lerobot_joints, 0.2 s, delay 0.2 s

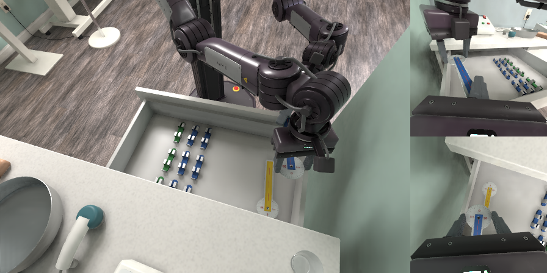R joints 52 -4 -9 53 -8 -97 41, 702 -148 148, 16 -8 -98, -40 -92 1, 60. L joints 20 1 -15 83 -54 -23 14, 585 -91 147, 43 -84 -34, -89 -45 0, 0. Torso joints 718. Camera 790 -368 626, -48 14 -87, 45 88 -11
{"right_j1.pos": 52.1, "right_j2.pos": -3.8, "right_j3.pos": -9.2, "right_j4.pos": 53.3, "right_j5.pos": -8.4, "right_j6.pos": -96.7, "right_j7.pos": 40.9, "right_grip.pos": 54, "left_j1.pos": 20.0, "left_j2.pos": 1.1, "left_j3.pos": -15.2, "left_j4.pos": 83.5, "left_j5.pos": -53.7, "left_j6.pos": -22.6, "left_j7.pos": 14.4, "left_grip.pos": 0, "t1.pos": 717.9}

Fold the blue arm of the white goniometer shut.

{"right_j1.pos": 52.2, "right_j2.pos": -3.9, "right_j3.pos": -9.1, "right_j4.pos": 53.2, "right_j5.pos": -8.4, "right_j6.pos": -96.8, "right_j7.pos": 40.8, "right_grip.pos": 41, "left_j1.pos": 20.2, "left_j2.pos": 1.2, "left_j3.pos": -15.1, "left_j4.pos": 83.4, "left_j5.pos": -53.8, "left_j6.pos": -22.6, "left_j7.pos": 14.5, "left_grip.pos": 0, "t1.pos": 717.9}
